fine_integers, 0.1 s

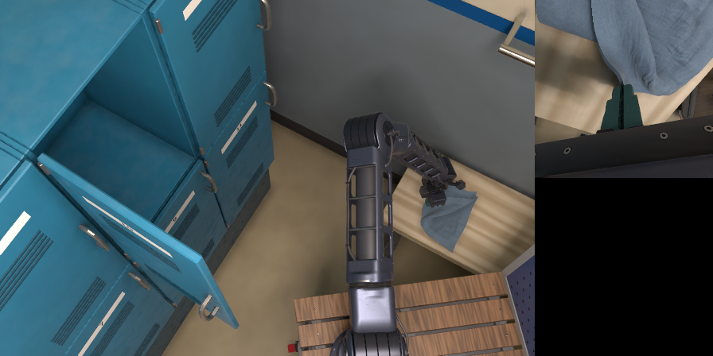R -223 -628 511, 0 10 -100, -7 99 10, 3. Camera 342 80 2565, 0 -40 -92, -99 12 -5
-22323,-62794,51064,-1159,31307,1558,276

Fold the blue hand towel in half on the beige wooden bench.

-23556,-60451,52747,-4247,31073,1237,0
